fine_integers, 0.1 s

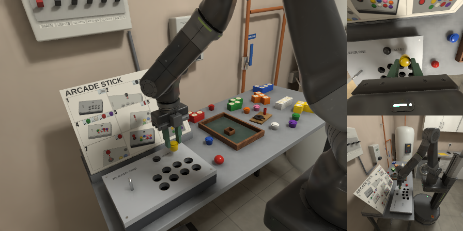R 470 195 917, 0 -1 -100, 0 -100 1, 32. Base. Camera -24 470 1305, 77 -45 -46, -54 -84 -9
47017,19451,91737,31343,25,33,3182,0,0,0

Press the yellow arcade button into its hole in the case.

44658,23686,91884,31401,24,-15,25,-2,4,0
